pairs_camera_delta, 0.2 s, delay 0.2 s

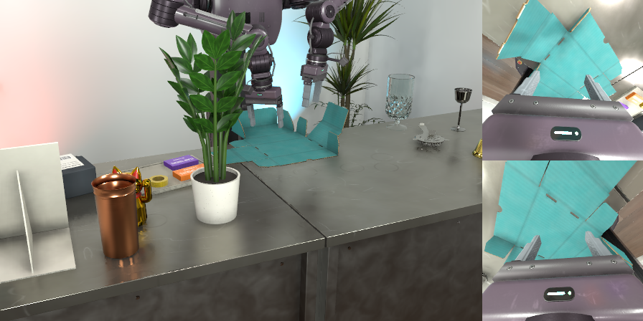R 84 -124 1766, 13 90 42, -89 -9 45, 89. L 230 -197 1776, -10 94 34, -45 26 -85, 90. Base. Camera 603, -1 -93 -36

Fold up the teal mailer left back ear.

R: position x=-72 y=-8 z=+39 rotation rx=-5.6 ry=-34.5 rz=-12.4 | L: position x=-17 y=+64 z=+17 rotation rx=+2.6 ry=-35.7 rz=-9.2 | base forward=+0 left=+0 turn_left=+0.0
